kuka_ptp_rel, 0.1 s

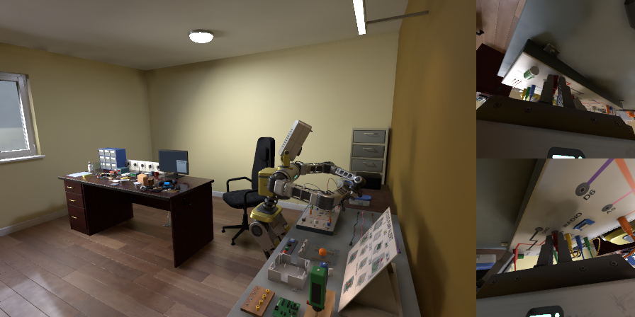R joints 82 16 -91 94 116 -68 -62, 323 87 56, -44 44 -79, -72 -69 2, 10. L joints 87 50 -97 88 122 -97 -114, 381 221 50, -53 -29 -80, 48 -88 0, 11. Torso joints 322. Base. Camera 503 -1554 671, -46 87 -17, 89 46 -2

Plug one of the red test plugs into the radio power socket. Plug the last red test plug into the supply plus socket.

R: GRIP(25.3)
L: GRIP(0.0)
